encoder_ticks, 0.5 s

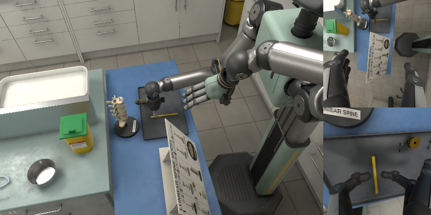R joints 21 3 -13 78 -10 -99 108, 570 -201 54, -1 -16 -99, 4 -99 16, 21, tips 0 -22 129, 23 102 129, 0 16 131, -23 103 129. L joints 1 142 34 138 -34 38 -172, 393 147 541, 25 -26 -93, -97 -4 -25, 126, tips 0 76 145, 23 -74 147, 0 -74 147, -23 -74 147. Torso joints 934. Base. Camera 572 718 1274, -3 -61 -79, -99 10 -4
2281,2084,1901,2931,1938,919,3279,21,0,-22,129,23,102,129,0,16,131,-23,103,129,2055,3665,2440,3613,1658,2476,87,126,0,76,145,23,-74,147,0,-74,147,-23,-74,147,934,0,0,2048

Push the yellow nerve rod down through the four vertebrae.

2282,2086,1894,2907,1942,942,3281,15,0,-18,128,23,102,128,0,17,131,-23,103,128,2061,3673,2429,3613,1671,2477,88,126,0,76,145,23,-74,147,0,-74,147,-23,-74,147,934,0,0,2048
